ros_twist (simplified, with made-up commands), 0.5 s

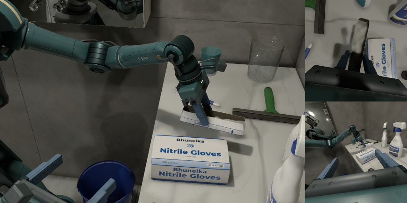R 384 -214 234, 47 88 -7, 88 -47 3, 110. L 644 129 102, 40 -13 -91, -31 -95 -1, 41. Camera 526 -598 677, -4 81 -59, 100 5 0

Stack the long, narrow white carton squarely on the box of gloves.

right_twist: {linear: {x: 0.000, y: 0.000, z: 0.000}, angular: {x: 0.00, y: 0.00, z: 0.00}}
right_gripper: {position: 0.110}
left_twist: {linear: {x: -0.102, y: -0.158, z: 0.034}, angular: {x: 0.00, y: -0.02, z: 0.47}}
left_gripper: {position: 0.039}
